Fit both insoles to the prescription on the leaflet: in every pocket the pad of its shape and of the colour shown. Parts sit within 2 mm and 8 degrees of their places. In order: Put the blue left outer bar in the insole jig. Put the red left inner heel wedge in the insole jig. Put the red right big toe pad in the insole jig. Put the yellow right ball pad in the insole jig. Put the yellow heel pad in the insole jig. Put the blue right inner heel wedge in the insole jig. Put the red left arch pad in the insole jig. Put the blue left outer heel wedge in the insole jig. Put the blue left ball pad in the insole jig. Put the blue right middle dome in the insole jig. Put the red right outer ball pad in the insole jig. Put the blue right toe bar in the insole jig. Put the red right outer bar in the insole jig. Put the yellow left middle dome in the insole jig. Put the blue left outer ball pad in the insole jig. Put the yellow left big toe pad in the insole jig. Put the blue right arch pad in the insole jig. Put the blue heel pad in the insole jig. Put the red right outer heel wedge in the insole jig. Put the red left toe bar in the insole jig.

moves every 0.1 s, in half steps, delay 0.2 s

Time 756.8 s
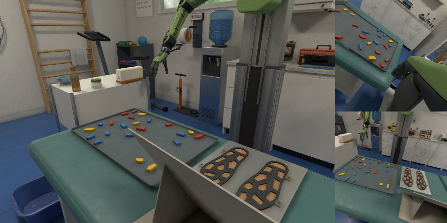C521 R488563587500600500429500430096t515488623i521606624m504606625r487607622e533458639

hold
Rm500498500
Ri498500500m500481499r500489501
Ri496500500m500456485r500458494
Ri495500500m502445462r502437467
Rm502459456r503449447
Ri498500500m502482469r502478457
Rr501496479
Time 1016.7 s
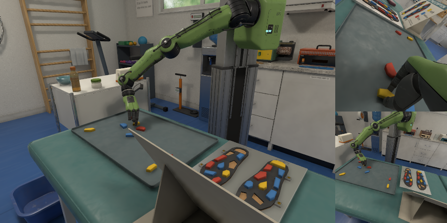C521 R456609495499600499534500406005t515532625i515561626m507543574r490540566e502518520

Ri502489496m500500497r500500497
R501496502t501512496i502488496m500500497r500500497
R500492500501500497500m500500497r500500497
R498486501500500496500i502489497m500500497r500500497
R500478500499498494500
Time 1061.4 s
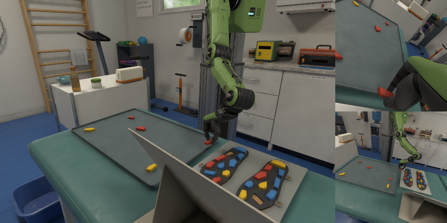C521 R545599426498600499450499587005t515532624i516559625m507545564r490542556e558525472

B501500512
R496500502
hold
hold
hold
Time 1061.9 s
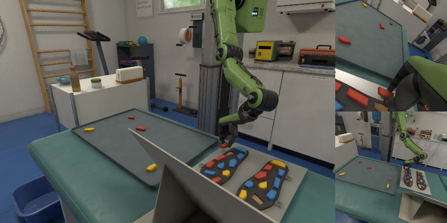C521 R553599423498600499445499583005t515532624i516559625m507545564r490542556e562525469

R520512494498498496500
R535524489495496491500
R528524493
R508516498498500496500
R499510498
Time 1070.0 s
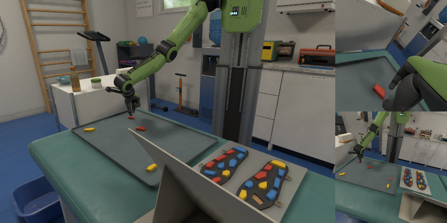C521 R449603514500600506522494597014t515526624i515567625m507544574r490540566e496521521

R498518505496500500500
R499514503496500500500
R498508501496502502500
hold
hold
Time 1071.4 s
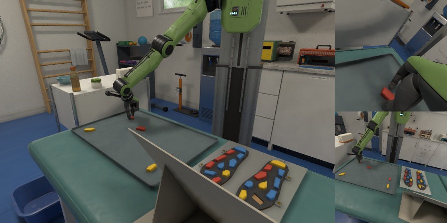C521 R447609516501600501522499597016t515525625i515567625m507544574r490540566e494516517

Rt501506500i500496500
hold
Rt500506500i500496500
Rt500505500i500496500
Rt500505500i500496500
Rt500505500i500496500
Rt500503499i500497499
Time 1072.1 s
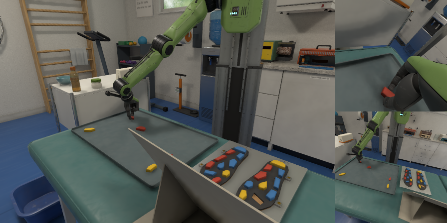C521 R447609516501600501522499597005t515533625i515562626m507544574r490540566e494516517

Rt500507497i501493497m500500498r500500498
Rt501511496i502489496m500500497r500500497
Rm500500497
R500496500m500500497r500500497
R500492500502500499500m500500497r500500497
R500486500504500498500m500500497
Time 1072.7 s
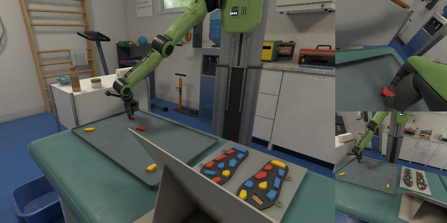C521 R447609516501600501522499597004t515534624i516561625m507544572r490540563e494516517

R500478500506500499500m500500497r500500497
R500472500507500501500
R502472499507498501500m500500497r500501497
R502474499504498500500
R502474499504500500500m500500497r500501498
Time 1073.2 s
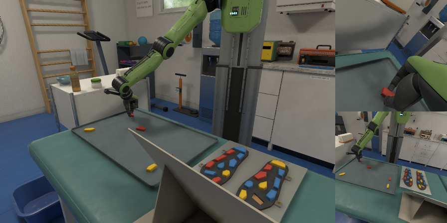C521 R447603516501600506522494597004t515534624i516561625m507544567r490540559e496521522

R500480500
R501490502503500501500
Rm500501498r499501499
hold
hold
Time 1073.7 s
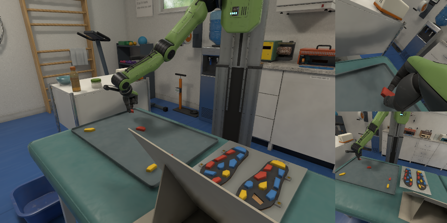C521 R448598516501600510522490597004t515534624i516561625m507544564r490542556e496523525

B500500501
B500500507
B500500515
B501500524
R501500497 B501500532
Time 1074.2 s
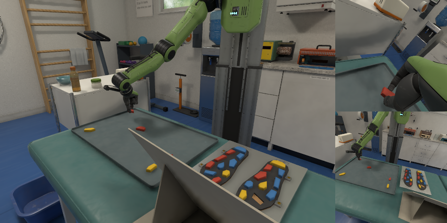C521 R448598513500600510520490598004t515534624i516561625m507545562r489543556e497522523

B501500539
B501500545
R502500499 B501500551
Rt502511497r500501500 B501500558
B501500564
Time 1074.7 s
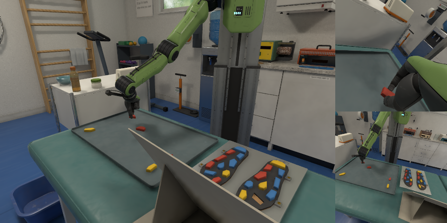C521 R455598490499600510504491599004t515534624i516561625m507545562r489543556e501522507

R501498497 B501500568
B501500572
B502500575
B502500579
B502500581
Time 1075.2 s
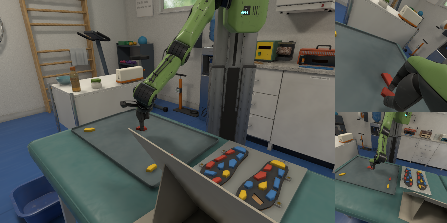C521 R474598453497600509478491597004t515534624i516561625m507545562r489544556e515522482

B501500582
B501500582
B502500581
B502500581
B502500579
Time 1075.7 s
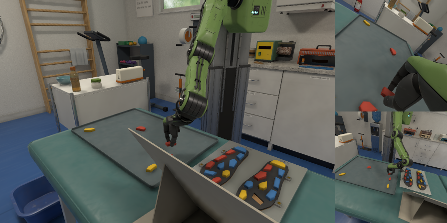C521 R508598419494600507449491585004t515534624i516561625m507545562r489544556e538522459

B501500576
B501500572
B501500568
B502500563
B502500557
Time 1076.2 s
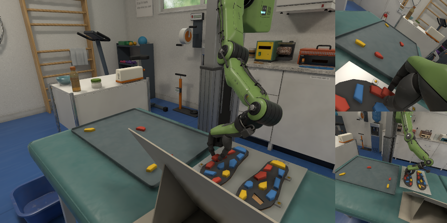C521 R548598399492600505427491567004t515534624i516561625m507545562r489544556e564522445

R500502500500500500500 B501500551
B501500545
B501500538
R499498498 B501500530
R499500498 B500500523
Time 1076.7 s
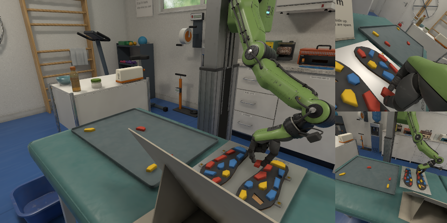C521 R576598391491600504415490552004t515534624i516561625m507545562r489544556e584522440

B500500515
R498500501 B500500507
hold
hold
R480502479501480493500
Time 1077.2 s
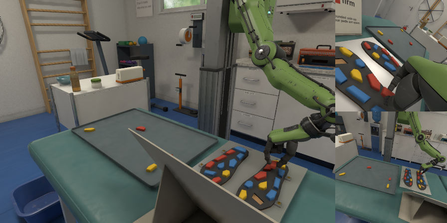C521 R583598390491600503413490548004t515534624i516561625m507545562r489544556e589522439

R460502457501460488500t503511496i501491497
R453502452501452488500
R457502452502450490500
R460502453501448493500
R460500453497448495500
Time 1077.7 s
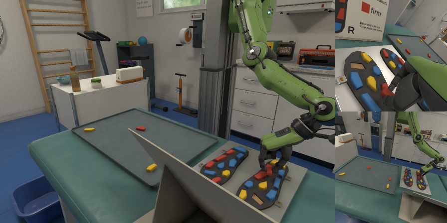C521 R574599380498600503401498516004t517534624i515561625m507545562r489544556e579523440

R463500454498450496500
R464500456499448498500t500510497
R466498459496448502500
R469498462497450504500
R475498468497460504500
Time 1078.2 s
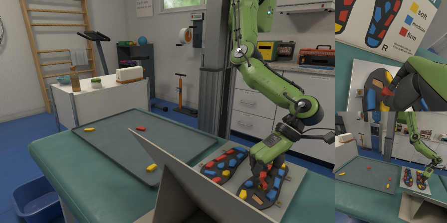C521 R564599368499600502406500467004t516534624i515561625m507545562r489544556e567523442

R481498476497470504500
R492498488496484502500
hold
hold
R500500500500500500500
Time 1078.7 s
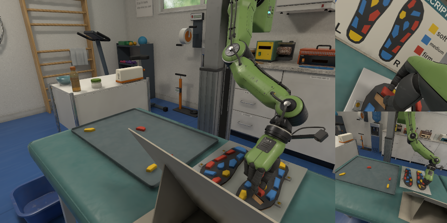C521 R560599363496600500416497446004t516534624i515561625m507545562r489544556e562523443

hold
R500508500501504497500
R502520499502512495500
R504524500504512494500
R504520500502506495500
R501512502
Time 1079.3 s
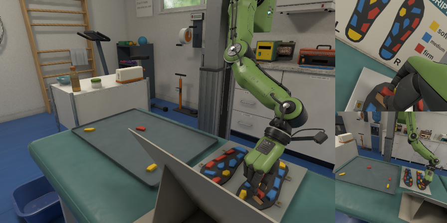C521 R560602362499600501413500450004t516534624i515561625m507545562r489544556e567522440

R498508501499500498500
R498506501
R502506499
R500506500502500499500
hold
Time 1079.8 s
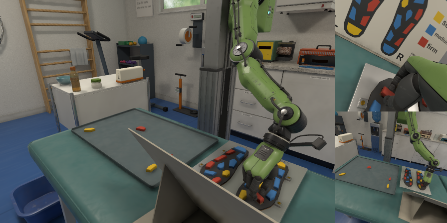C521 R560605362502600501413502451004t516534624i515561625m507545562r489544556e569521439

hold
Rt500508498i501493498
Rt500503499i500497499
Rt500499500i500501500
Rt501498500i500502500
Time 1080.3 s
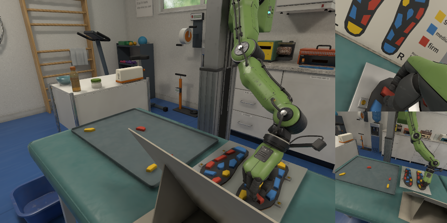C521 R560605362502600502413503451005t515534624i516561625m507545562r489544556e570521439

Ri500502500
Ri500502500
hold
Ri500502501
Ri500503501
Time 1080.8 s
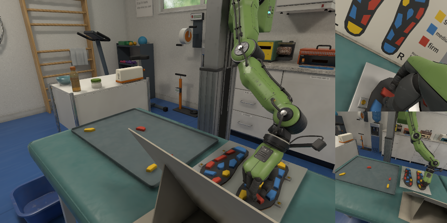C521 R560605362502600502413503451007t516531624i516562624m507545562r489544556e570521439

Ri499503501
R500500500
R500496500
R500490500499500503500
R500482500499500503500t499498500m500500502r500499502
R499476503498498505500i500499500m500499505r501498506
R494474514501490511500t499497500m500497506r501497506
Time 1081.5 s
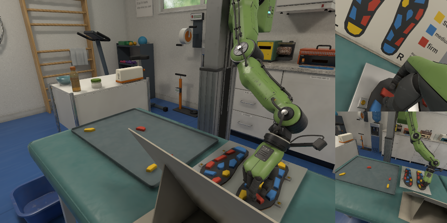C521 R560604363501600501413502451009t516532624i515565625m507545562r489544556e568522440

R485478528506480515500i500499500m499499507r500498507
R481478537507476519500i500501500m499500504
R481476541507474519500m500500503r500500503
R483472545507472519500m500500502r500500502
R483470549508470520500m500500502
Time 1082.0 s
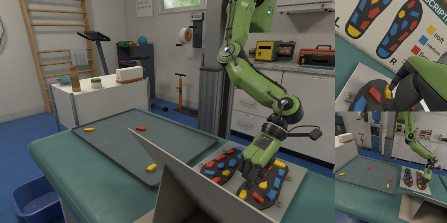C521 R556597369487599504421492439011t515528624i515565625m506543570r490540565e553524448

R483468554508468520500i500499500m500500502
R480466557508468520500
R480462562509468522500m500501502
R481458564513464525500
R481456568514462527500
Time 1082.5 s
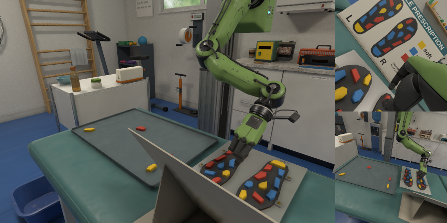C521 R550587384467594504446484418011t515528624i515565625m507542573r490540566e533517457

R480456571513464525500
R484464560513470520500
R490474546511478517500
R497486524507488510500
hold
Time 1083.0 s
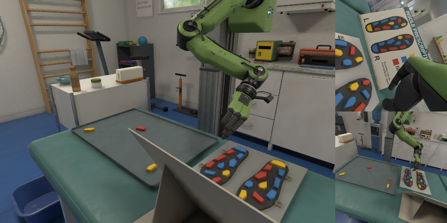C521 R544575401447584500479486403011t515528624i515565625m506543574r490540566e518500458

hold
hold
hold
hold
hold
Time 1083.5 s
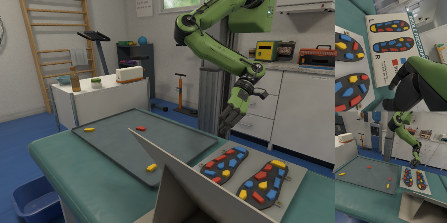C521 R544574403444583500482488402011t515528624i515565625m506543574r490540566e518499458

R502500499
hold
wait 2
R481502537501502502500
R459504573502506504500
R450502586502508504500
